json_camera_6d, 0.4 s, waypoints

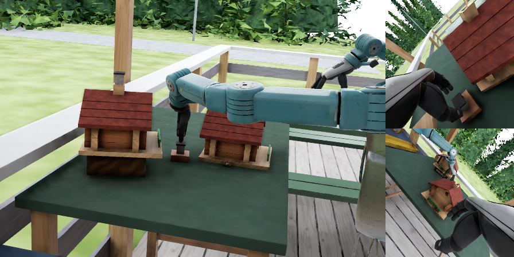R 474 -100 1540, -8 96 27, -99 -9 4, 61, tips 15 9 125, 21 85 126, 4 84 125. L -37 22 1464, -9 96 27, -1 27 -96, 48, tips 15 -16 125, 21 -78 125, 4 -78 125. Base. Camera 497, 8 -96 -27
{"right": {"position": [0.474, -0.100, 1.540], "rotation": [-0.064, 0.266, -0.962, -0.995, -0.094, 0.040], "gripper": 0.061, "thumb": [0.015, 0.009, 0.125], "index": [0.021, 0.085, 0.126], "middle": [0.004, 0.084, 0.125]}, "left": {"position": [-0.037, 0.022, 1.464], "rotation": [0.996, 0.086, 0.011, -0.013, 0.266, -0.964], "gripper": 0.048, "thumb": [0.015, -0.016, 0.125], "index": [0.021, -0.078, 0.125], "middle": [0.004, -0.078, 0.125]}, "base": [0.000, 0.000, 0.000]}

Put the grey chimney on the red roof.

{"right": {"position": [0.474, -0.100, 1.540], "rotation": [-0.064, 0.266, -0.962, -0.995, -0.094, 0.040], "gripper": 0.061, "thumb": [0.015, 0.009, 0.125], "index": [0.021, 0.085, 0.126], "middle": [0.004, 0.085, 0.125]}, "left": {"position": [-0.038, 0.048, 1.471], "rotation": [0.996, 0.087, 0.010, -0.013, 0.266, -0.964], "gripper": 0.048, "thumb": [0.015, -0.015, 0.125], "index": [0.021, -0.078, 0.125], "middle": [0.004, -0.079, 0.125]}, "base": [0.000, 0.000, 0.000]}
